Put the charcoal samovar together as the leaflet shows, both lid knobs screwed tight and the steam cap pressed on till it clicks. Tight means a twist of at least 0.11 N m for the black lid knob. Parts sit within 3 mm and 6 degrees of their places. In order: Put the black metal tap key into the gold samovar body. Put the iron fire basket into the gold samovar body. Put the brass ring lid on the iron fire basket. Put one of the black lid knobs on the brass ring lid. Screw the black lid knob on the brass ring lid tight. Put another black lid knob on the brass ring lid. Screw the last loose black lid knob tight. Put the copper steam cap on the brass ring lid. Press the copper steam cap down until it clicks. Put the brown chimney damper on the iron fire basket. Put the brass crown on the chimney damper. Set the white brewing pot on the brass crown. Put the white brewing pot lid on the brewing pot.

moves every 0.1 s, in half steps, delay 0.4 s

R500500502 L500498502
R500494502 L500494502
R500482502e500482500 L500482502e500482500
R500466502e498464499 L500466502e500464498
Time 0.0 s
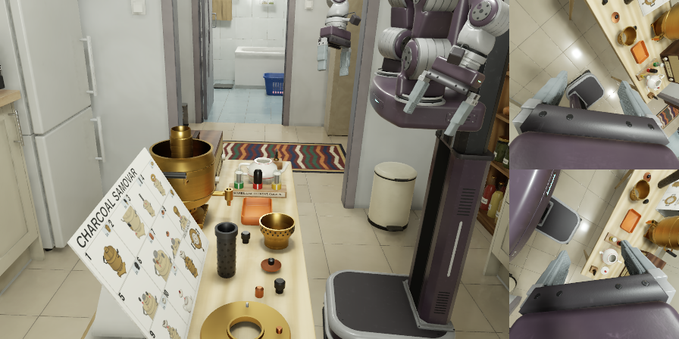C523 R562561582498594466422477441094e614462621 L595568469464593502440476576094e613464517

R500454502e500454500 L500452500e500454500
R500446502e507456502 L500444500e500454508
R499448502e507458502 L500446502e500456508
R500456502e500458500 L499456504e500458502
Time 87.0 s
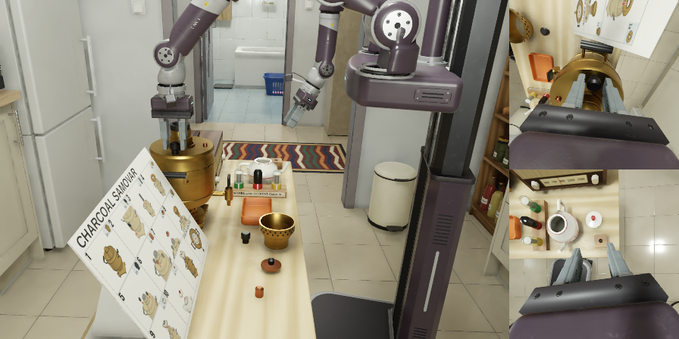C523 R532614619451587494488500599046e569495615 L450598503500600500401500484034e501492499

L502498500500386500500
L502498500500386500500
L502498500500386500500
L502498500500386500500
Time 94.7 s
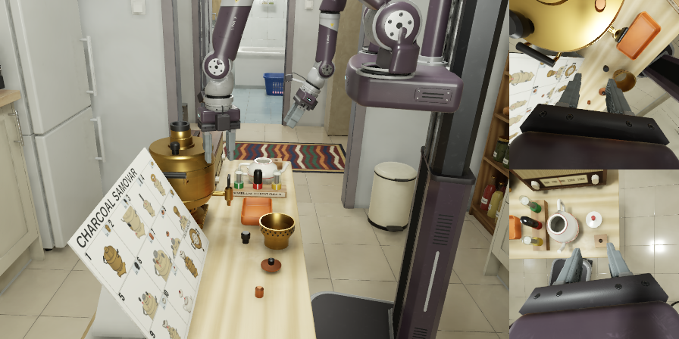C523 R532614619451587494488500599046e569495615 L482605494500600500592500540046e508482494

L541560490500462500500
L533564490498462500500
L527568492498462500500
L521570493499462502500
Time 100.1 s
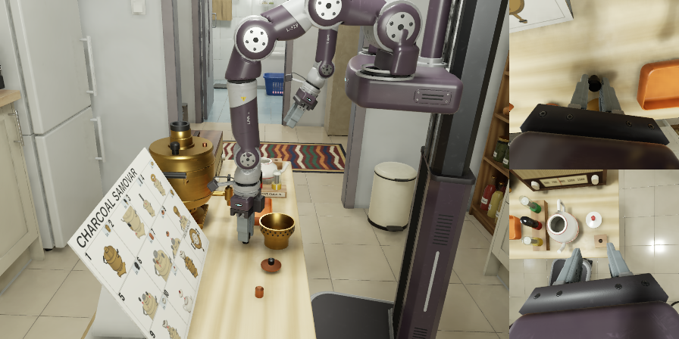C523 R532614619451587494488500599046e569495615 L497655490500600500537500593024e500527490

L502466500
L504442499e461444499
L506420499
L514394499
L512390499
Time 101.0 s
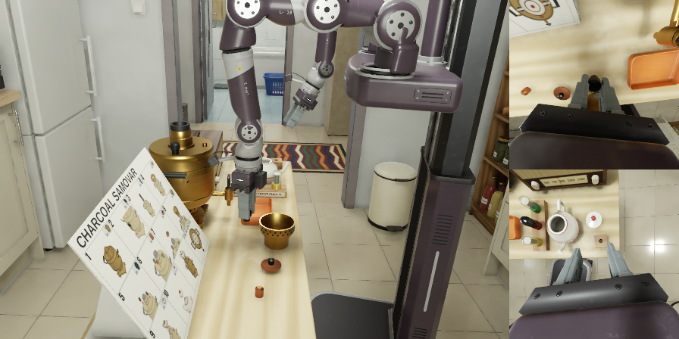C523 R532614619451587494488500599046e569495615 L497629490499600500537501593024e497504490

L491452513502508500500
L491454513502506500500
L488448526500508500500
L484438551500514500500
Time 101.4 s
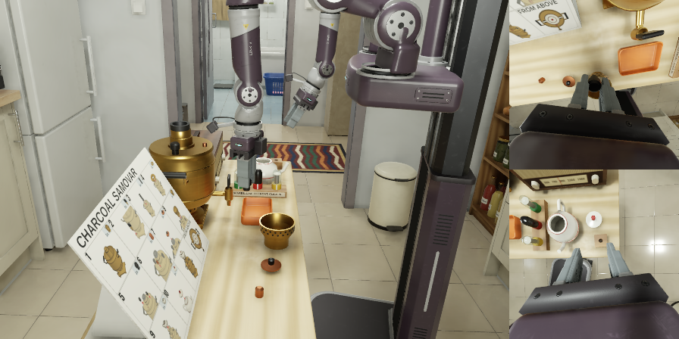C523 R532614619451587494488500599046e569495615 L496614492500600499542501591024e502486492

L477440575498518499500
L473454595500518498500
L464468599502516500500
L453472596502516500500
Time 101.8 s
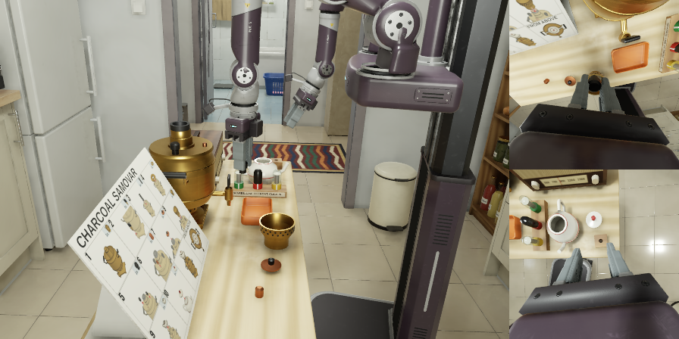C523 R532614618451587494488500599046e569495615 L493603498499600500548500588024e507476497

L438472585502516500500
L425472574502516500500
L414472560502518501500
L406472545500518502500
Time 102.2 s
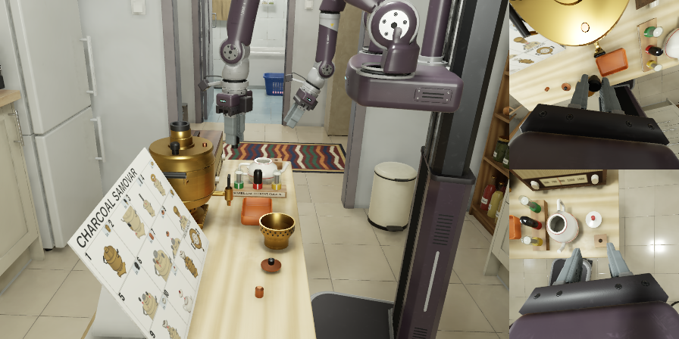C523 R532614619451587494488500599046e569495615 L483594520501600499560501580024e512472511

L410478530500516502500
L424486518502512501500
L445496511502510501500
L465506506500508502500
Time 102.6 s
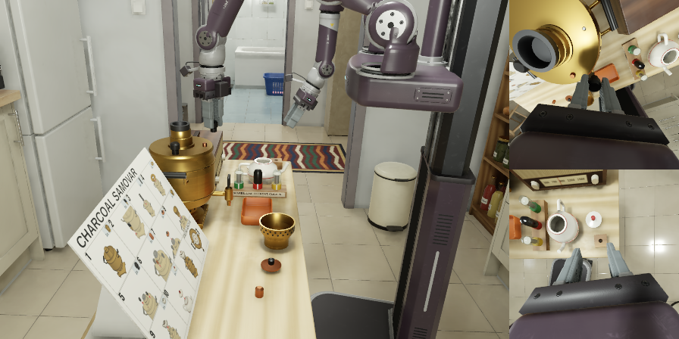C523 R532614619451587494488500599046e569495615 L467589531501600499569500573024e510478517

L484512502
L496510499500502500500
L501506498500502500500
hold
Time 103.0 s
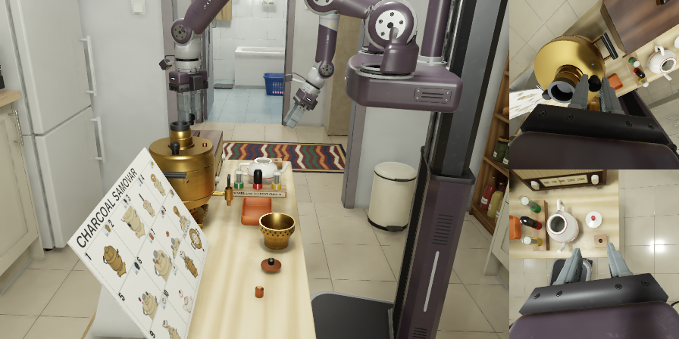C523 R532614619451587494488500599046e569495615 L454588535501600499574500567024e506486518

hold
hold
hold
hold
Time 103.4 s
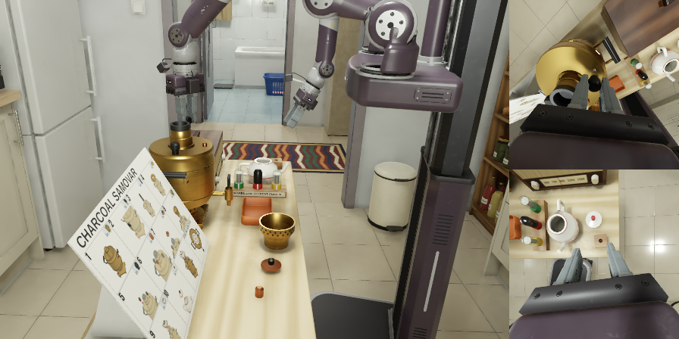C523 R532614619451587494488500599046e569495615 L454590535500600499575500566024e505488518

L501500498
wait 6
L499508502
L495516505
L497520505
L499516502
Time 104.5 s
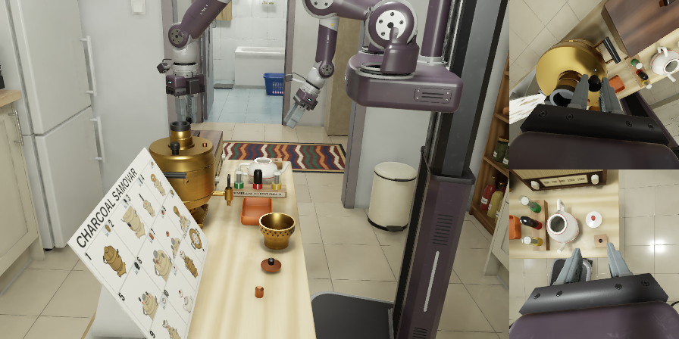C523 R532614619451587494488500599046e569495615 L454590534500600499575500566024e505488518

L500508502
hold
hold
hold
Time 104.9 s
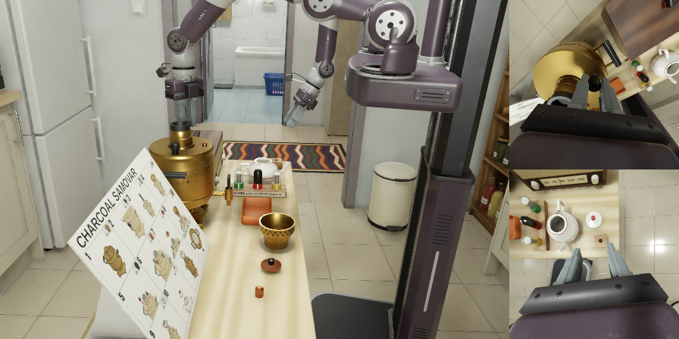C523 R532614619451587494488500599046e569495615 L453594536500600499575500566024e504492519

L501500498
L501504498502500501500
L501506498
L501508498
L502510500
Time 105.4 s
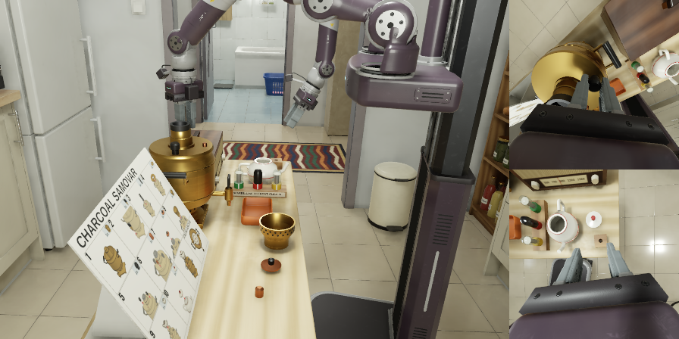C523 R532614619451587494488500599046e569495615 L453595536500600499575500566024e504492519

L502508500
L502504500
hold
L502498500
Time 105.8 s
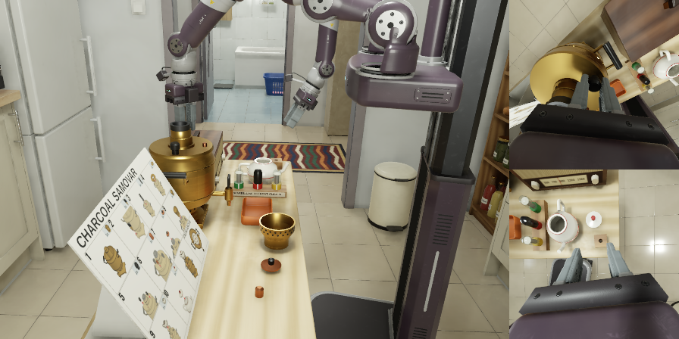C523 R532614619451587494488500599046e569495615 L453597536500600500575500566024e503493519

hold
hold
hold
hold
hold
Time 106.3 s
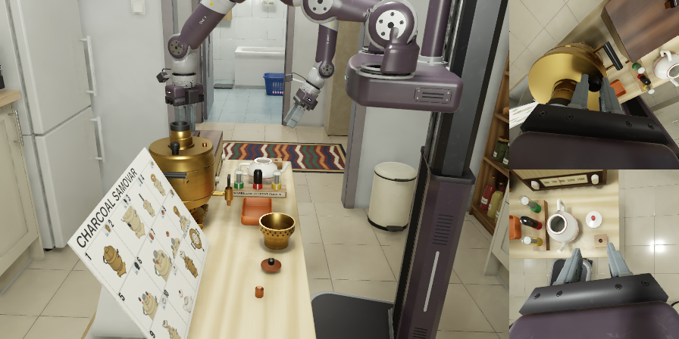C523 R532614619451587494488500599046e569495615 L453597536500600500575500566024e503493519

L501498498500508500500
L502500500500544500500
L502500500500582500500
L502500500500602500500
L501500498500608500500
L501500498500608500500
L501500498500608500500
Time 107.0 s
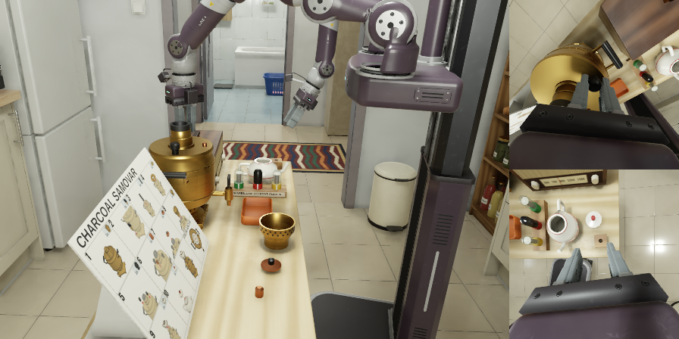C523 R532614619451587494488500599046e569495615 L453597536500600500587500549024e503494519

L501498498500608500500
L501496498500608500500
L502496500500608500500
L502494500500608500500
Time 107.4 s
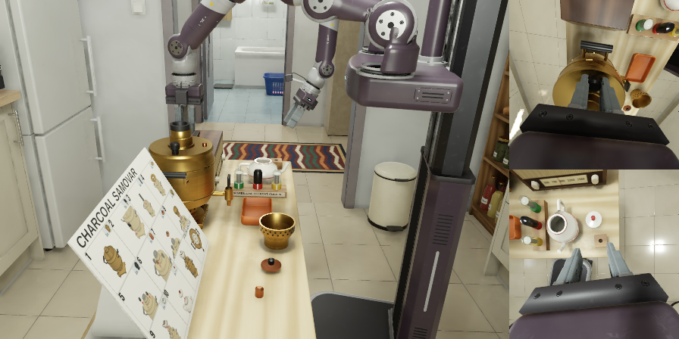C523 R532614619451587494488500599046e569495615 L453597536500600500596500473024e503494519

L502494500500606500500
L502494500500608500500
L502496500500608502500
L502496500500608502500
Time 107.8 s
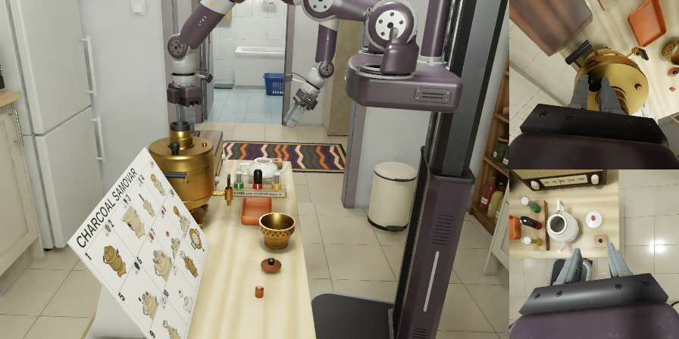C523 R532614619451587494488500599046e569495615 L453597536500600500548500412024e503493519

L502496500498608500500
L502498500498608500500
L501498498498608500500
L501496498500606502500
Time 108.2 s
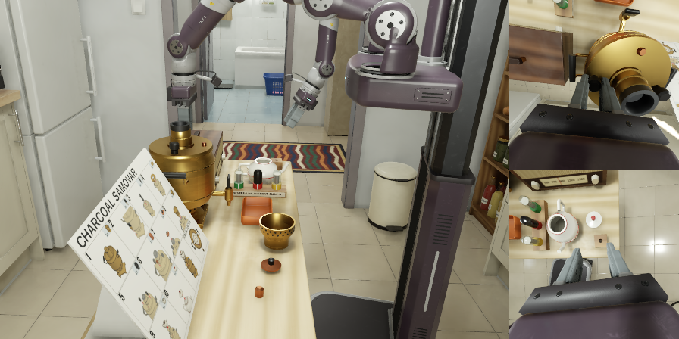C523 R532614619451587494488500599046e569495615 L453597536500600501472501404024e503493519

L502496500500608502500
L504496499500608500500
L502496500500608500500
L501496498500606500500
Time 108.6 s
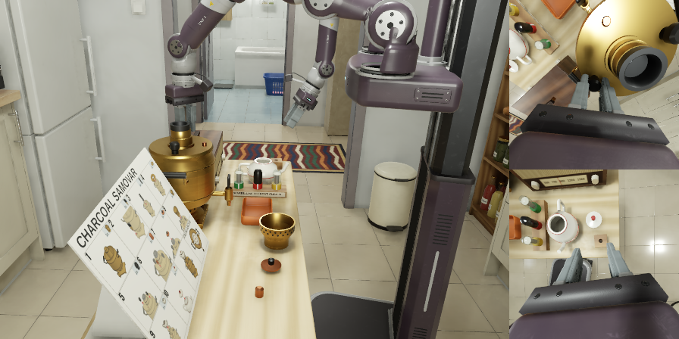C523 R532614619451587494488500599046e569495615 L453597536500600500412500453024e503493519

L501498498500606502500
L502498500500608502500
L502498500498608500500
L502498500500606500500
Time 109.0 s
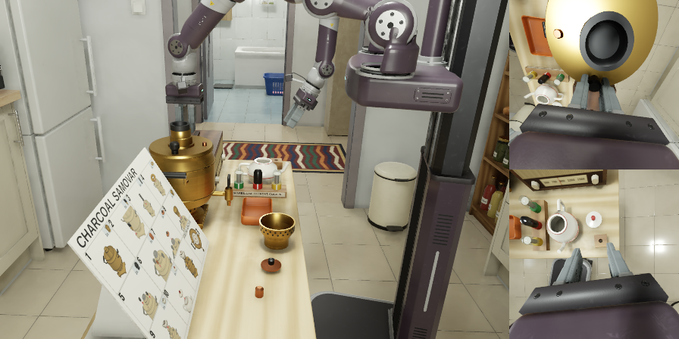C523 R532614619451587494488500599046e569495615 L453597536500600501405500530024e503493519

L501500498500608500500
L501500498500600500500
L504500499500564500500
L504498499500526500500
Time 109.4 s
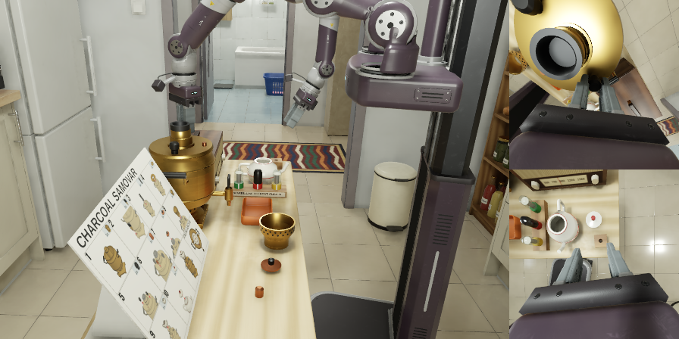C523 R532614619451587494488500599046e569495615 L453597536500600500453500588024e503494519

hold
hold
L501498498500498500510
hold
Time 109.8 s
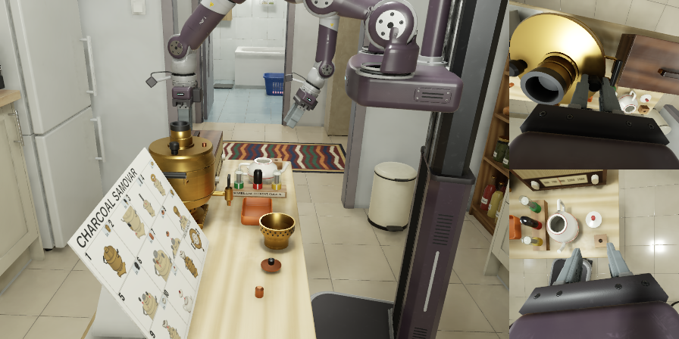C523 R532614619451587494488500599046e569495615 L453597536500600500509500600024e503494519

hold
hold
L502498500500494500500
L502498500500454500500
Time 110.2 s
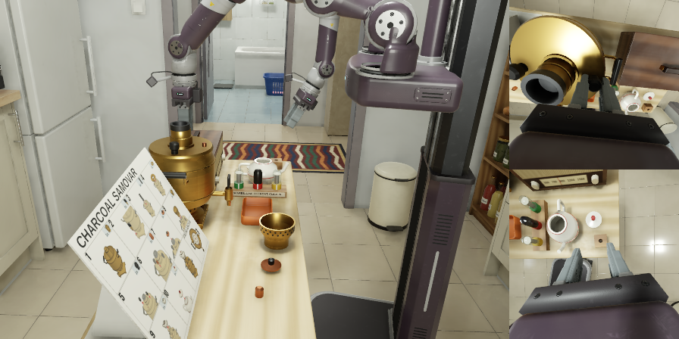C523 R532614619451587494488500599046e569495615 L453597536500600500510500600034e503494519

L502498500500412500500
L502498500500390500500
L502498500500386500500
L501498498500386500500
L501498498500386500500
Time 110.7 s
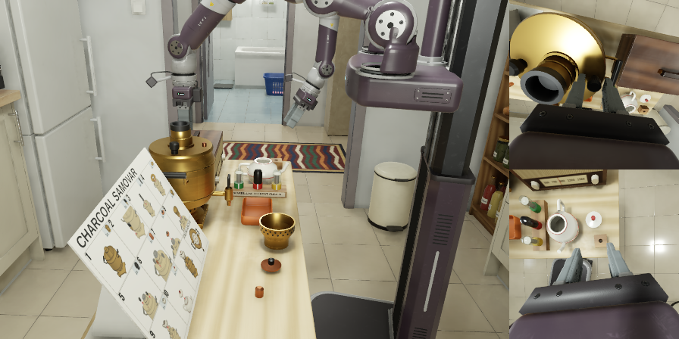C523 R532614619451587494488500599046e569495615 L453597536500600500487500599034e503494519

L501498498500388500500
L504498499500386500500
L504498499500386500500
L502498500500388500500
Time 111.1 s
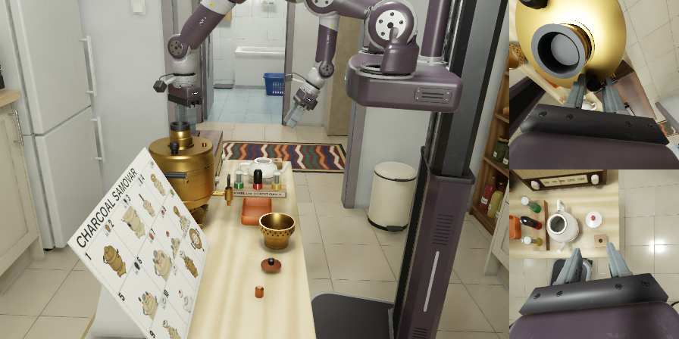C523 R532614619451587494488500599046e569495615 L453597536500600500418500558034e503494519

L501500498500386500500
L501500498500386500500
L502498500500386500500
L502498500500386500500
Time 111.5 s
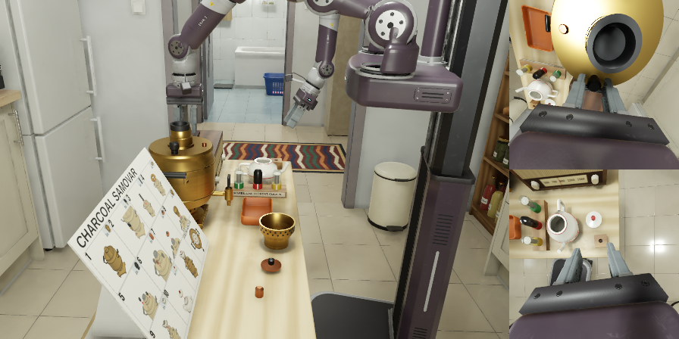C523 R532614619451587494488500599046e569495615 L453597536500600500402500478034e503494519

L502498500502386500500
L501498498502386500500
L501498498500386500500
L502498500500386500500
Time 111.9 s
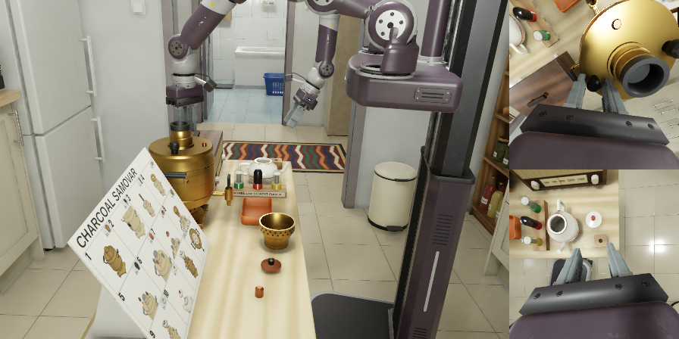C523 R532614619451587494488500599046e569495615 L453597536500600500450500413034e503494519

L502498500500386500500
L502498500500386500500
L501498498500388500500
L501498498500388500500
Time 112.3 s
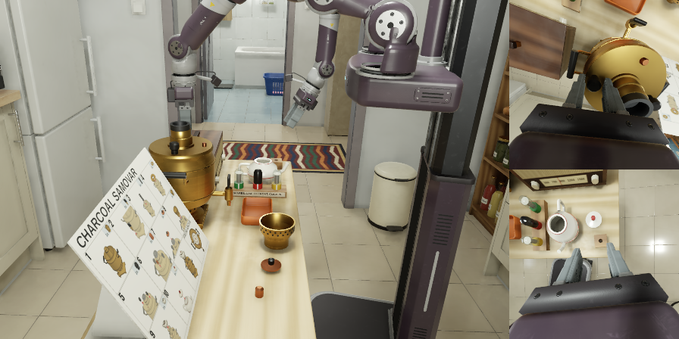C523 R532614619451587494488500599046e569495615 L453598536500600500531500405034e503494519

L501498498500388500500
L502498500500386500500
L502498500500384502500
L502498500500386502500
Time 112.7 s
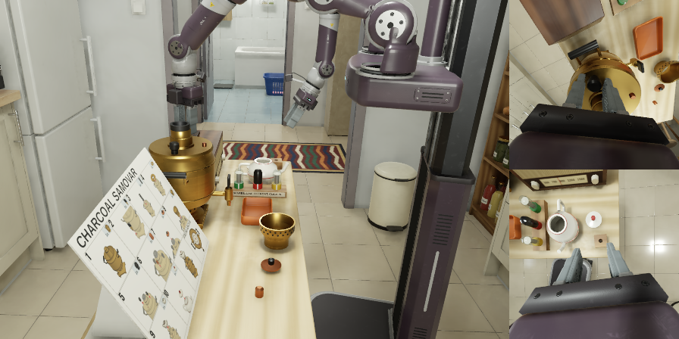C523 R532614619451587494488500599046e569495615 L453598536500600500591500460034e503494519

L502498500500388500500
L501498498500394500500
L501498498500432500500
L504498499500474500500
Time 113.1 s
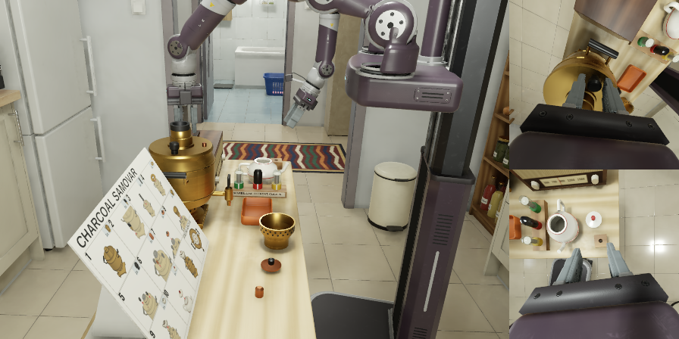C523 R532614619451587494488500599046e569495615 L453597536500600500591500541034e504494519

hold
L502498500
hold
hold
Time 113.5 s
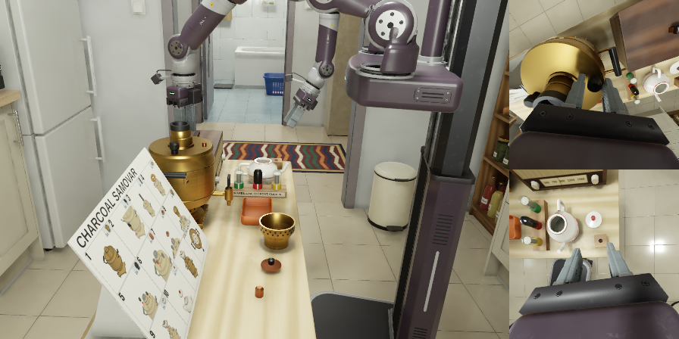C523 R532614619451587494488500599046e569495615 L453597536500600500552500586034e504494519

L504498499500500500485
hold
hold
hold
hold
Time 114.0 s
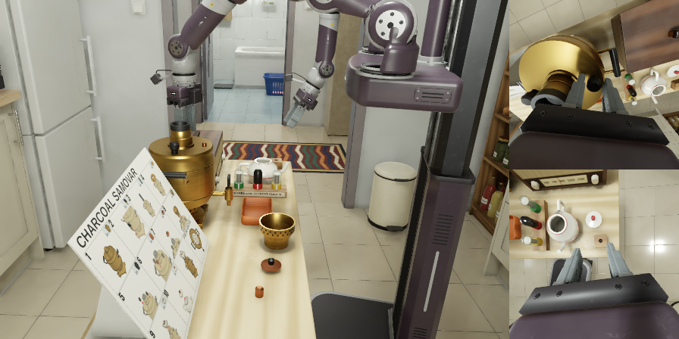C523 R532614619451587494488500599046e569495615 L453597536500600500551500586034e504494519

hold
L501498498500544500500
L501496498500588500500
L501496498500604500500
L500494498500606500500
L500494498500606500500
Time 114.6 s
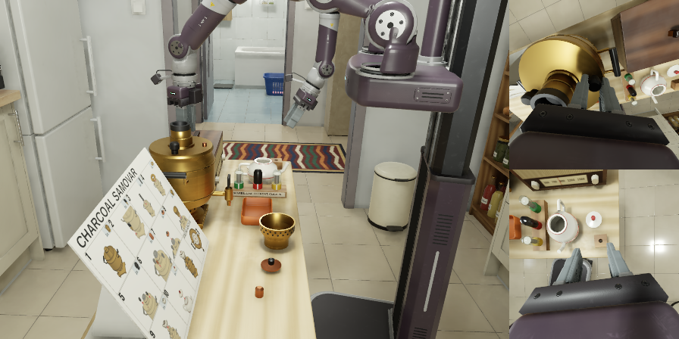C523 R532614619451587494488500599046e569495615 L453597536500600500554500584024e504494519

L501496498500606500500
L501496498500606500500
L501496498500606500500
L501496498500606500500
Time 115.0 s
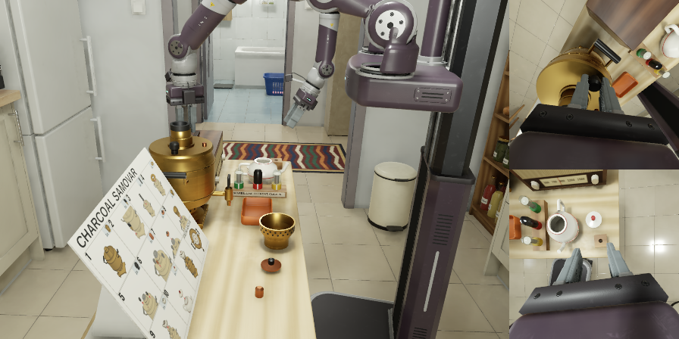C523 R532614619451587494488500599046e569495615 L453597536500600500597500523024e504494519

L501498498500606500500
L502498500500606500500
L502496500500608500500
L502496500500606500500
